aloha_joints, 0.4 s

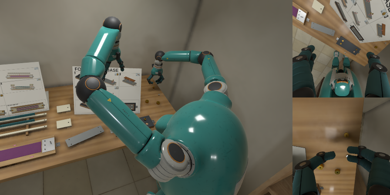R joints 76 80 -76 84 -84 74 -41, 493 -440 873, 0 0 -100, -49 -87 0, 26, tips 0 -22 130, 12 21 131, -12 21 131. L joints 119 37 -66 70 -73 108 -26, 486 25 1182, 0 0 -100, 0 -100 0, 126, tips 0 75 145, 12 -74 147, -12 -74 147. Torso joints 470. Base. Camera -27 545 1700, 37 -65 -66, -79 -60 14
[2.082, 0.641, -1.153, 1.228, -1.282, 1.893, -0.449, 1.00, 0.000, 0.075, 0.145, 0.012, -0.074, 0.147, -0.012, -0.074, 0.147, 1.322, 1.398, -1.326, 1.459, -1.466, 1.291, -0.708, 0.20, 0.000, -0.022, 0.130, 0.012, 0.021, 0.131, -0.012, 0.021, 0.131, 0.470, 0.000, 0.000, 0.000]

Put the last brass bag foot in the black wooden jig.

[2.082, 0.641, -1.152, 1.229, -1.282, 1.893, -0.448, 1.00, 0.000, 0.075, 0.145, 0.012, -0.074, 0.147, -0.012, -0.074, 0.147, 1.283, 1.316, -1.330, 1.269, -1.467, 1.255, -0.831, 0.20, 0.000, -0.023, 0.130, 0.012, 0.021, 0.130, -0.012, 0.021, 0.131, 0.470, 0.000, 0.000, 0.000]
